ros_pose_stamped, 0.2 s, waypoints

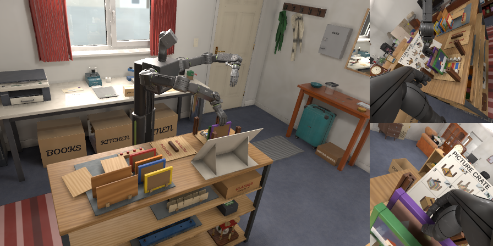R 622 -34 168, 5 2 -100, 93 -35 4, 10, tips 13 27 104, 18 50 104, 3 48 106, -11 46 102, -23 47 92. L 508 345 341, 0 0 -100, -35 94 0, 81, tips 13 10 103, 18 -89 104, 3 -90 105, -11 -90 102, -24 -88 86. Base. Camera 1178 -1653 1079, -41 77 -48, 86 51 9
right_pose: {position: {x: 0.6219, y: -0.0341, z: 0.1677}, orientation: {x: 0.822, y: 0.569, z: 0.026, w: 0.004}}
right_gripper: {position: 0.0095}
right_thumb: {thumb_x: 0.0126, thumb_y: 0.0270, thumb_z: 0.1041}
right_index: {index_x: 0.0180, index_y: 0.0504, index_z: 0.1045}
right_middle: {middle_x: 0.0030, middle_y: 0.0479, middle_z: 0.1056}
right_ring: {ring_x: -0.0107, ring_y: 0.0462, ring_z: 0.1023}
right_little: {little_x: -0.0234, little_y: 0.0471, little_z: 0.0919}
left_pose: {position: {x: 0.5082, y: 0.3453, z: 0.3407}, orientation: {x: 0.177, y: -0.984, z: -0.001, w: 0.000}}
left_gripper: {position: 0.0806}
left_thumb: {thumb_x: 0.0127, thumb_y: 0.0103, thumb_z: 0.1033}
left_index: {index_x: 0.0177, index_y: -0.0890, index_z: 0.1043}
left_middle: {middle_x: 0.0034, middle_y: -0.0895, middle_z: 0.1053}
left_ring: {ring_x: -0.0106, ring_y: -0.0901, ring_z: 0.1021}
left_little: {little_x: -0.0237, little_y: -0.0879, little_z: 0.0858}
base: {forward: 0.0000, left: 0.0000, turn_left: 0.000}

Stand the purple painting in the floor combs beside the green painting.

right_pose: {position: {x: 0.6212, y: -0.0338, z: 0.1582}, orientation: {x: 0.822, y: 0.568, z: 0.030, w: 0.003}}
right_gripper: {position: 0.0000}
right_thumb: {thumb_x: 0.0100, thumb_y: 0.0395, thumb_z: 0.1000}
right_index: {index_x: 0.0179, index_y: 0.0462, index_z: 0.1032}
right_middle: {middle_x: 0.0040, middle_y: 0.0409, middle_z: 0.1026}
right_ring: {ring_x: -0.0098, ring_y: 0.0443, ring_z: 0.1008}
right_little: {little_x: -0.0235, little_y: 0.0470, little_z: 0.0919}
left_pose: {position: {x: 0.5080, y: 0.3452, z: 0.3408}, orientation: {x: 0.177, y: -0.984, z: -0.001, w: 0.000}}
